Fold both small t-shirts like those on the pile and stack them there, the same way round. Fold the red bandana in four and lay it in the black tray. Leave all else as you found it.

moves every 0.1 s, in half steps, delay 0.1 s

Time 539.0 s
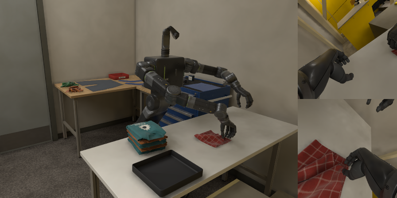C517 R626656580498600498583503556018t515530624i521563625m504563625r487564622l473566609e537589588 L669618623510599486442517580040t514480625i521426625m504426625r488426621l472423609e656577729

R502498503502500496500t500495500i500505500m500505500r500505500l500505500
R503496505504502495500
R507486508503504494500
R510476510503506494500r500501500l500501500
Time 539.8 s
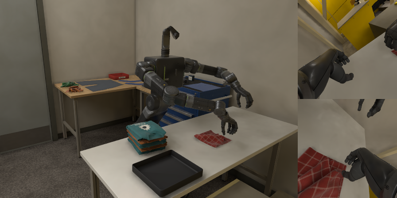C517 R628649582503600502588496547029t515525624i521569625m504569625r487569622l473571609e532588583 L669618623510598486442517580040t514480625i521426625m504426625r488426621l472423609e656577729

R491464501500520500500
R489468502500520500500
R489474502500522500500
R488476503500522500500r500501500
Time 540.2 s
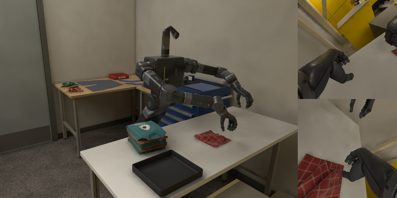C517 R627643582503600501594497534030t515525624i521569625m504569625r487569622l473572609e527584578 L669618623510599486442517580040t514480625i521426625m504426625r488426621l472423609e656577729

R487478501501522502500
R487478501501522502500
R484482500499522503500
R482484501499522503500t500499500i500501500m500501500l500501500
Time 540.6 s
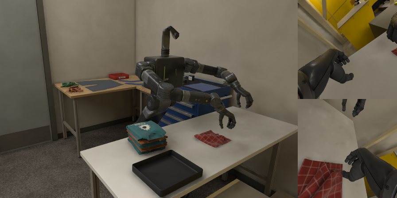C517 R624639583502600501598498520030t515525624i521569625m504569625r487570622l473572609e523581575 L669618623510599486442517580040t514480625i521426625m504426625r488426621l472423609e656577729

R481482499500522500500
R479486500500522500500
R479488500501520502500e484480488
R480490502499520503500
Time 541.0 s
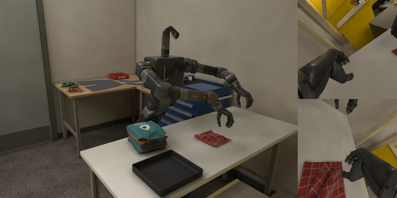C517 R621637582501600500600499505031t515524624i521570625m504570625r487570622l473573609e519577572 L669618623510599486442517580040t514480625i521426625m504426625r488426621l472423609e656577729

R481492499499518503500
R482494501500516500500
R484494500500514500500
R484496500500514500500
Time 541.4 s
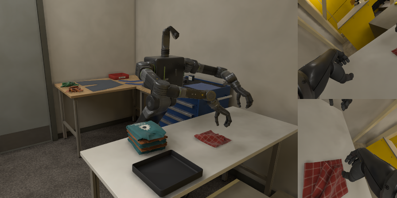C517 R618636582501600500600499494031t514524624i521570625m504570625r487570622l473573609e517576571 L669618623510599486442517580040t514480625i521426625m504426625r488426621l472423609e656577729

hold
hold
hold
R495498503500506500500
R493500504500512500500
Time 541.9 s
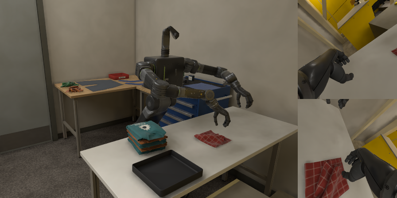C517 R617636582500600500599500489031t514524624i521570625m504570625r487570622l473573609e515576570 L669618623510599486442517580040t514480625i521426625m504426625r488426621l472423609e656577729

R491500505500518500500
R491502505500520500500t501501500l500499500
R492500507500520500500i500499500m500499500
R492502507500522500500i499500500r500499500
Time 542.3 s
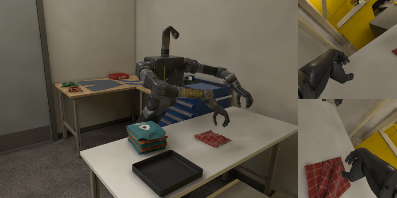C517 R616636583500600500597500477031t515524624i521570625m504570625r487570622l473572609e515577570 L669618623510598486442517580040t514480625i521426625m504426625r488426621l472423609e656577729

R492502507500524500500i500499500
R491504508500524500500i501500500l500499500
R491504508500524500500i500499500m500499500e509502504
R491504508500526500500i500501500m501500500r500499500l500499500
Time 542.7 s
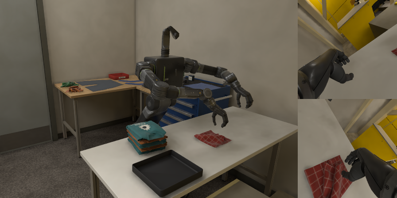C517 R614637584500600500592500462030t515525624i521569625m504569625r487569622l472571609e516578571 L669618623510599486442517580040t514480625i521426625m504426625r488426621l472423609e656577729

R491504508500528500500t500505499i500498500m500499500
R492506509500530500500t500501500m500499500l500499500
R491506508500530500500t500505499
R491506508500530500500t500499500m500499500r500499500l500499500
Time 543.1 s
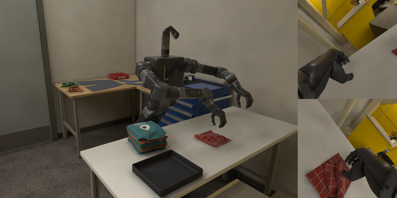C517 R613639586500600500583500444026t515527624i521568625m504568625r487569622l472570609e518580573 L669618623510599486442517580040t514480625i521426625m504426625r488426621l472423609e656577729

R489508509500530500500t500503500i500498500
R490508510500530500500t500499501i500499500m500499500r500499500l500499500
R489508509500530500500t500504500i500498500m500499500
R490508510500532500500t500499500i499500500m500499500r500499500l500499500
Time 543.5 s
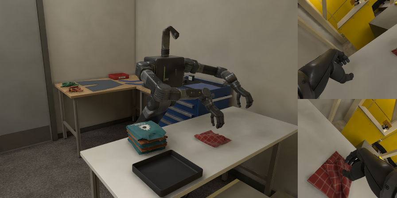C517 R612640587500600500572500430023t515529624i521566625m504567625r487568622l472570609e520583574 L669618623510599486442517580040t514480625i521426625m504426625r488426621l472423609e656577729

R489508509498532501500i499500500e522508515
R489510509498532501500i500500501m500499500l500499500e525508516
R489508509498532501500i501500500
R488510511500532500500i500499500r500499500
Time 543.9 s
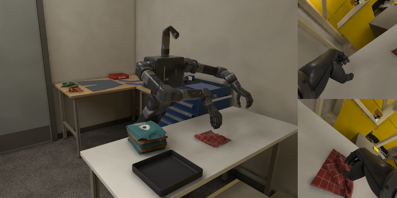C517 R610643589500600500552500415023t515528624i521566626m504566625r487567622l472569609e525586578 L669618623510599486442517580040t514480625i521426625m504426625r488426621l472423609e656577729

R488506511500532500500
R488508511500532500500i500499500l500499500
R488510511497532499500t500501500
R490512510497532499500m500499500
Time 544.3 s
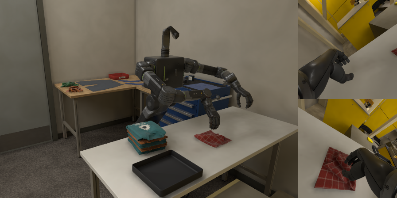C517 R608644591500600500535500406023t515528624i521565626m504566625r487566622l472568609e528589580 L669618623510599486442517580040t514480625i521426625m504426625r488426621l472423609e656577729

R490512510500532500500t500504499i500498499
R491514508500530500500t500499500i500499500m499500500r500499500e522512522
R491516505500530500500t500500501m500499500
R491520505498528501500t500499501i500501500
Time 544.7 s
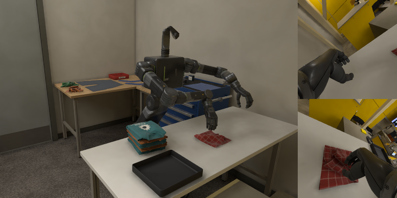C517 R606648593500600499511499401020t515529624i521564625m504565625r487565622l472568609e532593586 L669618623510598486442517580040t514480625i521426625m504426625r488426621l472423609e656577729

R493524504500526500500
R497528502499522498500t500499500i500502500m500501500r500501500l500501500
R497538499
R497546499500504500500t500498500i500502500m500503500r500503500l500502500
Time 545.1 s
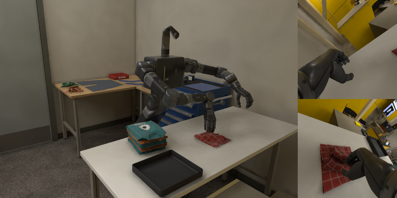C517 R606653594500600498494498400022t515528625i521565625m504565625r487565622l472568609e534597590 L669618623510599486442517580040t514480625i521426625m504426625r488426621l472423609e656577729

R497538499i500502500
R496520498t500498500i500502500m500502500l500502500
R498508497t500498500i500502500m500502500r500502500l500502500
R497506495t500498500i500502500m500502500l500502500
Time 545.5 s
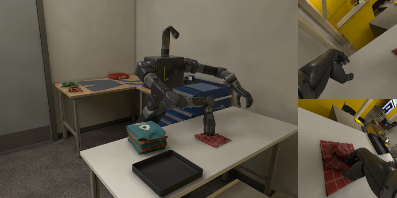C517 R606660593500600499493499400026t515526625i521567625m504567625r487568622l472570609e534599591 L669618623510599486442517580040t514480625i521426625m504426625r488426621l472423609e656577729

R497504495t500497500i500503500m500503500r500503500l500502500
Ri500502500m500502500l500502500
hold
R497498499
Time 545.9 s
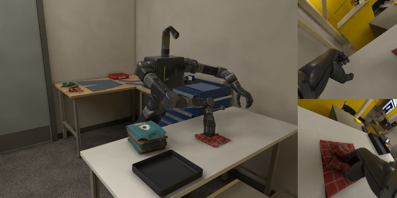C517 R606661592500600499493499400032t515523625i521570625m504570625r487571622l472572609e534600591 L669618623510598486442517580040t514480625i521426625m504426625r488426621l472423609e656577729

Rt500504499i500499500r500495500l500495500
R498498501t501509498i500497499m500499499r500494500l500494500
Rt500503500i500496500m500496500r500497500l500497500
R498498504t500505499m500499500r500498500l500498500
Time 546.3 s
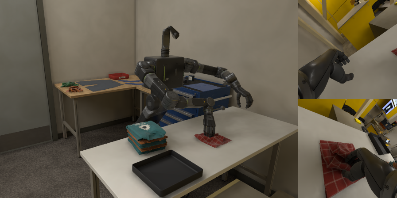C517 R606661592500600499493499400024t516529624i521568625m504569625r487566622l472568609e534600591 L669618623510599486442517580040t514480625i521426625m504426625r488426621l472423609e656577729

Rt501512497i500494499m500497500r500498500
Rt502521493i499490497m500495498r500497500l500497500
Rt501515496m500495499r500497500
Rt501510497i500494499m500495499r500497500l500497500
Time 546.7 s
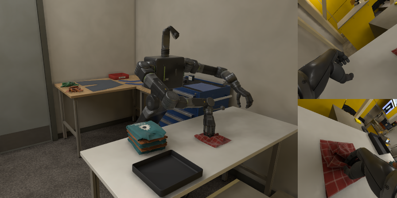C517 R606661593500600499493499400001t517545619i520559623m504563624r487563622l472565609e534600591 L669618623510599486442517580040t514480625i521426625m504426625r488426621l472423609e656577729

Rt500504499r500497500l500497500
R498498501t500506498i500494499m500496500r500497500l500497500
R499498503t500505498r500497500l501497500
R498498504t500507498i500492498m500497500r500497500l501497500
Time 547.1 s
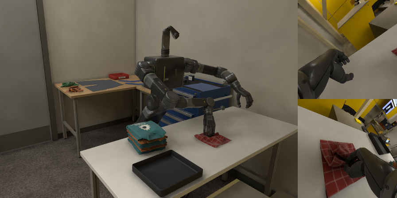C517 R606661593500600499493499400000t517545620i521559624m504559624r487560622l472562609e534600592 L669618623510599486442517580040t514480625i521426625m504426625r488426621l472423609e656577729

Rt501508497m500497499r500497500l500497500
Rt500507498
R498498501t500504499i499493498m500498500r500498500l500498500
Rt500509496i499491497m500497499
Rt501510496i499490497m500496499
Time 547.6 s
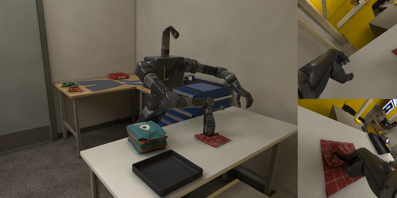C517 R606661593500600499493499400000t516546621i521560625m504558624r487556622l473558609e534600592 L669618623510599486442517580040t514480625i521426625m504426625r488426621l472423609e656577729

R497498502r500499500l500499500
Rt501511495i500489496
R497498502i500488496m501496499r500498500l500499500
R498498501t501512495l500499500
hold
Rm500496498l500499500
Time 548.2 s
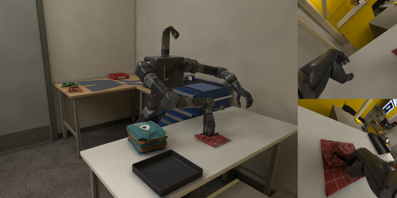C517 R606661594500600499493499400000t517546621i522559625m504557624r487554622l472556609e534600592 L669618623510599486442517580040t514480625i521426625m504426625r488426621l472423609e656577729

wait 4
R497494502498498501500
R496488505497494499500e500490493
R495484507497490499500
R493482508499488498500
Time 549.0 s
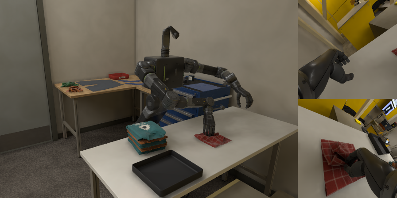C517 R606660594500600497496497400000t517546621i522559625m504557624r487554622l472556609e534599591 L669619623510599486442517580040t514480625i521426625m504426625r488426621l472423609e656577729

R496484509500488500500
R498486508498490501500
R499490505
R497494502
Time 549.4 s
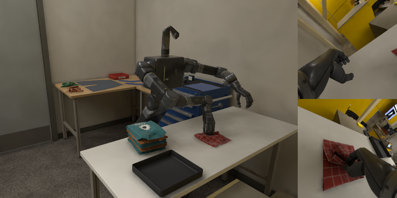C517 R605657596500600496503496400000t517546621i522559625m504557624r487554622l472556609e533598589 L669618623510598486442517580040t514480625i521426625m504426625r488426621l472423609e656577729

hold
hold
hold
R496498505499494498500
R496496509497488499500
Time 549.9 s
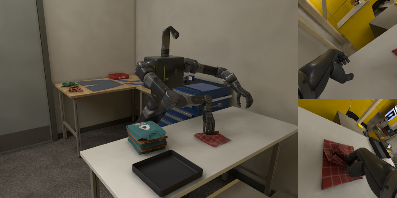C517 R605657596500600496505496400000t517546621i522559625m504557624r487554622l472556609e533598589 L669618623510599486442517580040t514480625i521426625m504426625r488426621l472423609e656577729

R494496513495482499500
R495496515495478499500
R495498515493476500500
R495498515492474498500t501512495
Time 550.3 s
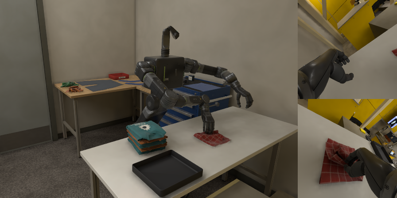C517 R604657598501600492519492402000t517546621i522559625m504557624r487554622l472556609e531597587 L669618623510599486442517580040t514480625i521426625m504426625r488426621l472423609e656577729

R494498513492474498500e490490487
R494500513494474497500e490488487
R494502513494476497500i498487495m500495498r500499500
R493504511494476497500l500499500
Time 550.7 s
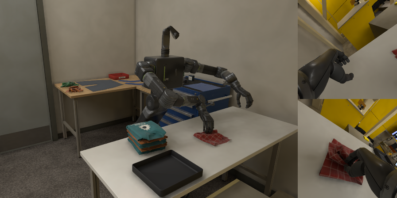C517 R604657601505599488535487407000t517546621i521560625m504557624r487554622l472556609e529595585 L669618623510598486442517580040t514480625i521426625m504426625r488426621l472423609e656576729

R493504508494480497500
R494504506495482499500
hold
R498500501499496498500
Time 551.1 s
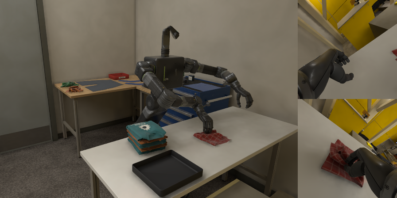C517 R603658602508599485546483413000t516546621i520560625m504556624r487553622l472555609e527595584 L669618623510599486442517580040t514480625i521426625m504426625r488426621l472423609e656577729

hold
hold
hold
R498496497501506502500
R499496494504512502500
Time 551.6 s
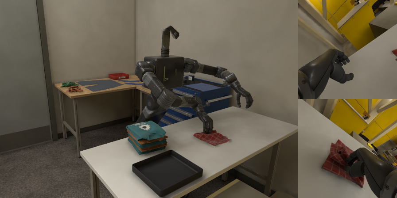C517 R603658602508599485545483412000t516546621i520560625m504556624r487553622l472555609e527595584 L669618623510599486442517580040t514480625i521426625m504426625r488426621l472423609e656577729

R502498492505516501500
R501498490505518501500
R503498489505522501500
R502498487506524503500e518500511
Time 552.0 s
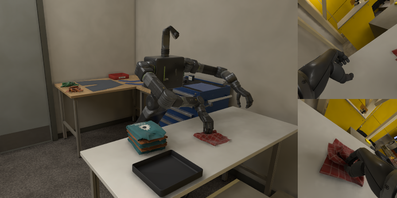C517 R604658600505599488534487407000t516546621i520560625m504556624r487553622l472555609e529596585 L669618623510599486442517580040t514480625i521426625m504426625r488426621l472423609e656577729

R503498485506524503500
R503498485507524500500
R503498485507524500500
R501500486507524500500t501513494
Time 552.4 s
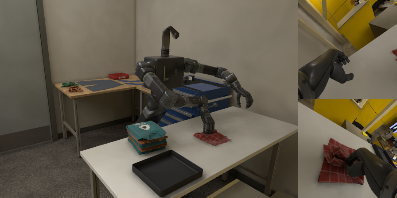C517 R605658597502600493518492402000t516546621i520560625m504556624r487553622l472555609e531597587 L669618623510599486442517580040t514480625i521426625m504426625r488426621l472423609e656577729

R500502484505522501500
R500502484505520501500
R502504483505518501500
R503502485506514499500
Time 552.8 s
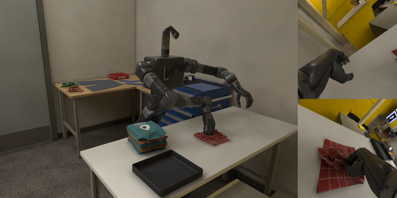C517 R606659594500600497504497400000t516546621i520560625m504556624r487553622l472555609e533598589 L669618623510598486442517580040t514480625i521426625m504426625r488426621l472423609e656577729

R500502488503510498500
R497498495502504499500
R497498499
hold
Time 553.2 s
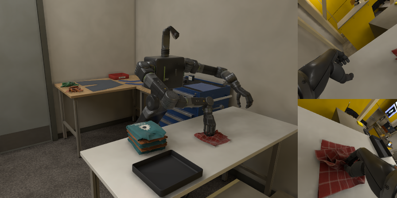C517 R606659592500600499500499400000t516546621i520560625m504556624r487553622l472555609e533598590 L669618623510598486442517580040t514480625i521426625m504426625r488426621l472423609e656577729

hold
R495482499500496500500
R490468499500492500500
R486456496500488500500e485476474
R484456496502486499500e483474471
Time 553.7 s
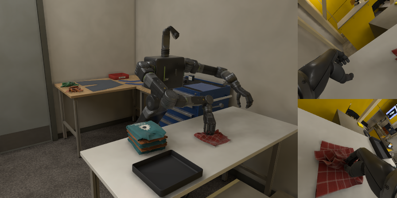C517 R605655592500600499504499400000t516546621i520560625m504556624r487553622l472555609e531596587 L669618623510599486442517580040t514480625i521426625m504426625r488426621l472423609e656577729

R482454492502486499500
R477458492503484501500
R473462490501484502500
R469466486500482500500
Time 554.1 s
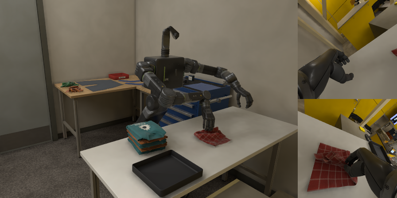C517 R601647590500600500515500401000t516546621i520560625m504556624r487553622l472555609e526592581 L669618623510599486442517580040t514480625i521426625m504426625r488426621l472423609e656577729

R464466481500480500500
R459468477500478500500
R453470474500478500500
R452474472502478499500e434472466
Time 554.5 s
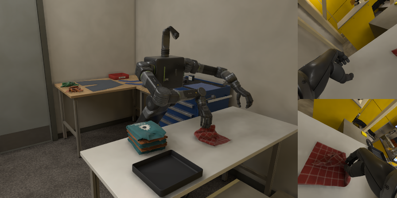C517 R593641586500600499529499404000t516546621i520560625m504556624r487553622l472555609e515588574 L669618623510598486442517580040t514480625i521426625m504426625r488426621l472423609e656577729

R451478471502478499500e432472470
R453484470500478500500e432476474
R454492471500478500500e431482480
R455500473500476500500
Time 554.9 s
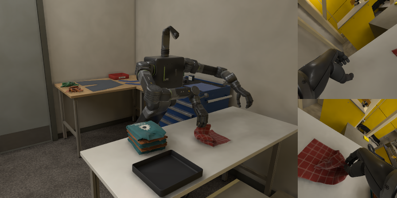C517 R584638580500600500544500410000t516546621i520560625m504556624r487553622l472555609e501583568 L669619623510599486442517580040t514480625i521426625m504426625r488426621l472423609e656577729

R457504474500476500500
R458510476500478500500
R460512475500478500500
R461516476500478500500
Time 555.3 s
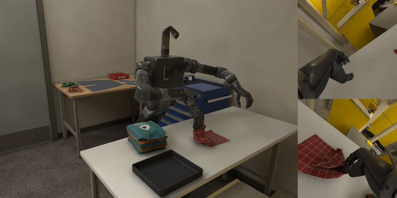C517 R576639575500600500557500418000t516546621i520560625m504556624r487553622l472555609e488581567 L669618623510599486442517580040t514480625i521426625m504426625r488426621l472423609e656577729

R463518475500478500500
R464520477500478500500
R466518478500478500500
R469518478500480500500
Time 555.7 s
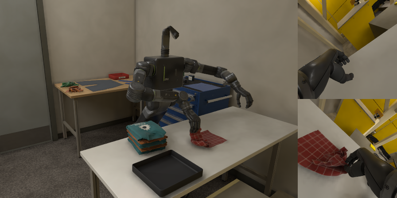C517 R570643570500600500569500428000t516546621i520560625m504556624r487553622l472555609e477580567 L669618623510599486442517580040t514480625i521426625m504426625r488426621l472423609e656577729

R470522480500482500500e461490504
R474524483502482499500e465490504
R478526485502484499500
R479526487499486498500
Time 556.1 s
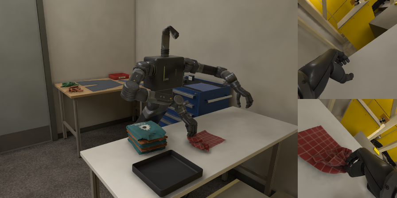C517 R565648567500600500578500437000t516546621i520560625m504556624r487553622l472555609e470578568 L669618623510599486442517580040t514480625i521426625m504426625r488426621l472423609e656577729

R480526489499486498500
R482522489500488500500
R489514493500492500500
hold
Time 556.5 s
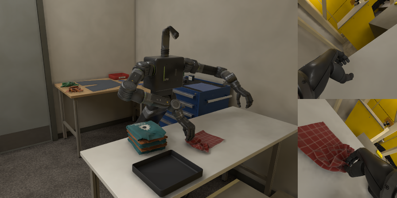C517 R562653564500600500583500444000t516546621i520560625m504556624r487553622l472555609e467579569 L668618623510598486442517580040t514480625i521426625m504426625r488426621l472423609e656577729

hold
hold
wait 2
Rt501511496i500488496m500496499 L497498499500504500500
Rt501509496m500497498 L495500496500508500500i500499500m500499500r500499500
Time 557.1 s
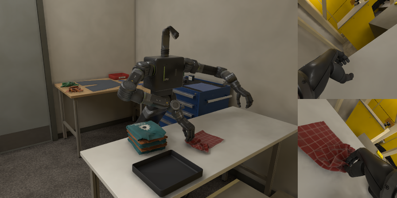C517 R562653564500600500583500444000t516546621i520560625m504556625r487553622l472555609e466579569 L668618623510599486443517580040t514480625i521426625m504426625r488426621l472423609e656577729

Rt500504498i500491497m500498499r500502500l500502500 L494500497500512500500
Rt499495501i500496499m500501500r500505500l500505500 L493500495500512500500
Rt499487503i500502500m500505501r500508500l500506500 L493500495503514501500
Rt499487503i500502500m500504501l500506500 L492502493503514501500t501501500l501499500
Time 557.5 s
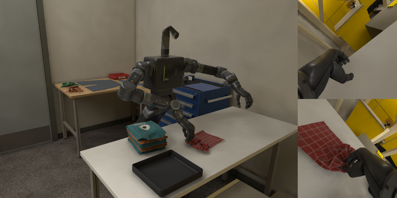C517 R562653564500600500583500444002t515541622i521558625m504558625r487558622l472559609e466579569 L667619622509599486450517585040t514480625i521425625m504425625r488425621l472423609e656576729

Rt500488502i500507500m500506500r500507500l500507500 L492502493503514501500
Rt500496501i500502500m500502500r500503500l500504500 L489504493500516500500m500499500r500499500l500499500
R498492501t500496500i500504500m500504500r500504500l500505500 L489504493500516500500t500501500
R498484501500498500500l500503500 L489504493501516502500i500499500
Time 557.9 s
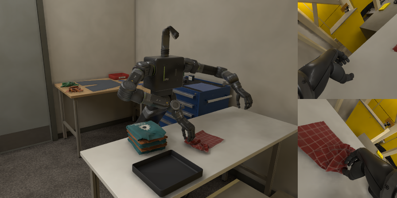C517 R562653564500600500583500444018t515530625i521563625m504563625r487564622l472566609e466579569 L666620621507599486459516590042t515481625i521425625m504424625r488424621l472422609e656577728

R498478501t500497500i500504500m500504500r500503500l500503500 L488504491503518501500
R498478501500496500500t500498500i500502500 L487504489502518499500t500501500l500499500
R498478501500496500500t500497500i500503500m500503500r500503500l500503500 L485506490502518499500
R500476500500496500500t500497500 L485506490503518501500i500499500m500499500r500499500
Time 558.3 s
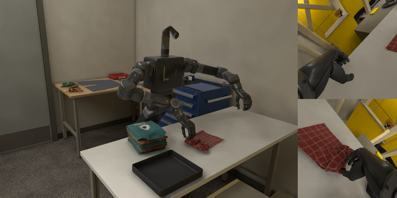C517 R562649565500600500584500446025t515527624i521567625m504567625r487567622l472569609e466577569 L663621619506599487470514594043t515482625i521424625m504424625r488424621l472421609e657577727

R500476500500492500500t500497500i500502500m500502500r500502500l500503500 L484506488503520501500
R501474502500486500500t500497500i500502500m500502500r500502500l500503500 L484506488503520501500t500501500l500499500e504496486
R502474508500482500500i500502500l500502500 L484508488503520501500
R505472513500480500500t500498500i500502500m500502500r500503500l500502500 L481508488501520502500r500499500
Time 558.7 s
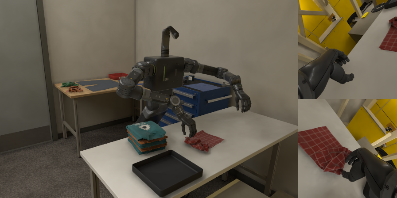C517 R562644565500600500588500453031t515524624i521570625m504570625r487570622l472573609e465574568 L660623616503599488483512598045t515483625i521423625m504423626r488423621l472421609e657577724

R509472516500478500500i500502500 L481508488501522502500
R510470517500478500500t500498500i500502500m500502500r500502500l500502500e506474494 L481508488503522501500t500501500i500499500m500499500l500499500
R512472521500476500500t500498500i500502500 L480508486502522499500
R513474523500476500500t500497500i500502500m500503500r500502500l500502500 L478510485502522499500t500501500r500499500
